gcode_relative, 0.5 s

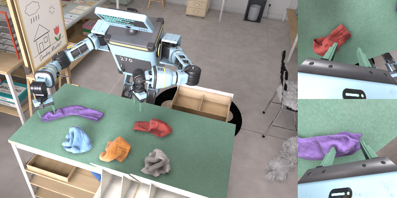R 642 -370 832, -4 4 -100, 74 -67 -5, 76. L 493 185 948, 1 0 -100, -65 -76 -1, 60. Base. Camera 1681 620 2019, -74 -23 -63, -33 94 4

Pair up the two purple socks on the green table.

T1 G91 G1 X0.3 Y0.6 Z-7.7
